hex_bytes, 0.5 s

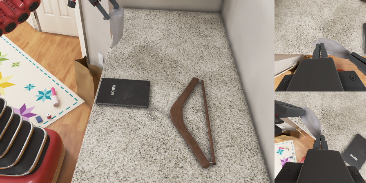R -125 550 1018, 44 86 25, 49 0 -87, 2. L -90 548 1113, 51 86 2, 2 1 -100, 2. Camera 757, 1 70 71, 100 -1 0

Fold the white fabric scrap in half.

8058008008118117FEF297FE7F97F47FD7F67E9F30
